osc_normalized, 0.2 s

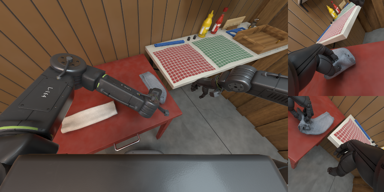R 424 -275 904, -8 -4 -100, 90 42 -9, 39, tips 12 14 104, 18 65 105, 3 66 106, -10 66 102, -24 68 92. L 429 -76 842, 23 -9 -97, -91 33 -24, 5, tips 13 -33 102, 17 -50 105, 3 -51 104, -11 -48 102, -23 -49 92. Base. Head 0 57. Camera 123 -2 1347, 54 0 -84, 0 -100 0

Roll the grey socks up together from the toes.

[0.000, 0.000, 0.000, 0.000, 0.000, 0.000, 0.02, 0.000, 0.000, 0.000, 0.000, 0.000, 0.000, 0.000, 0.000, 0.000, 0.000, 0.000, 0.000, 0.000, 0.000, 0.000, 0.062, -0.030, 0.054, 0.045, 0.156, 0.116, 1.00, 0.003, -0.006, 0.001, -0.002, 0.006, -0.004, 0.000, 0.000, 0.000, 0.000, 0.000, 0.000, 0.000, 0.000, 0.000, 0.000, 0.000, 0.000, 0.000, 0.000]
